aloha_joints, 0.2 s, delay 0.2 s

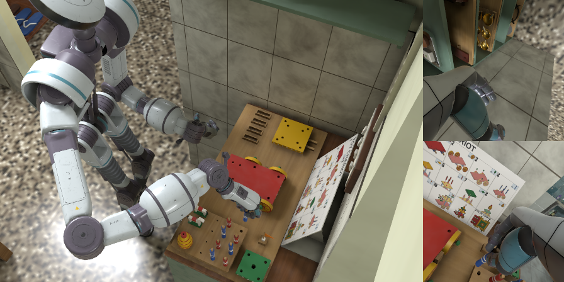R joints 76 57 -77 112 42 -72 68, 690 -255 1022, 1 0 -100, 99 -14 0, 4, tips 22 45 152, 34 66 154, 9 72 154. L joints -4 2 -17 106 132 99 156, 332 275 712, -44 83 -34, -71 -9 69, 56, tips 22 -19 153, 30 -96 155, 6 -96 154. Torso joints 558. Base. Camera 834 -949 2585, -19 50 -84, 95 31 -3
[-0.072, 0.042, -0.292, 1.856, 2.311, 1.735, 2.730, 0.47, 0.022, -0.019, 0.153, 0.030, -0.096, 0.155, 0.006, -0.096, 0.154, 1.330, 0.998, -1.347, 1.954, 0.734, -1.252, 1.183, 0.03, 0.022, 0.045, 0.152, 0.034, 0.066, 0.154, 0.009, 0.072, 0.154, 0.558, 0.000, 0.000, 0.000]

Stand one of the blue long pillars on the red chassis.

[-0.071, 0.042, -0.292, 1.859, 2.311, 1.736, 2.729, 0.47, 0.022, -0.020, 0.153, 0.030, -0.096, 0.155, 0.006, -0.096, 0.154, 1.401, 0.781, -1.345, 1.881, 0.720, -1.396, 1.240, 0.00, 0.023, 0.059, 0.147, 0.032, 0.060, 0.152, 0.008, 0.064, 0.151, 0.557, 0.000, 0.000, 0.000]
